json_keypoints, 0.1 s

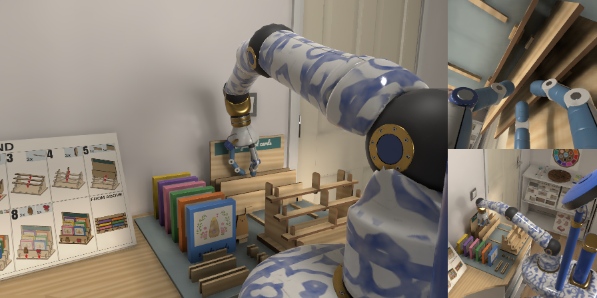R 682 -193 129, 3 -21 -98, 100 1 3, 23, tips 0 -20 146, 16 10 146, -17 9 147. Base. Camera -114 326 382, 86 -47 -19, -48 -88 -1
{"arm": {"points": [678.3, -167.9, 246.7, 661.1, -193.1, 128.7, 703.7, -192.7, 130.1], "thumb": [0.0, -19.5, 146.1], "index": [16.4, 9.8, 146.3], "middle": [-16.8, 9.5, 146.8]}, "base": [0.0, 0.0, 0.000]}

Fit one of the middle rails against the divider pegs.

{"arm": {"points": [678.3, -167.8, 228.4, 661.3, -193.1, 110.4, 703.7, -192.6, 111.8], "index": [16.6, 9.8, 146.3], "middle": [-16.5, 9.3, 146.7]}}
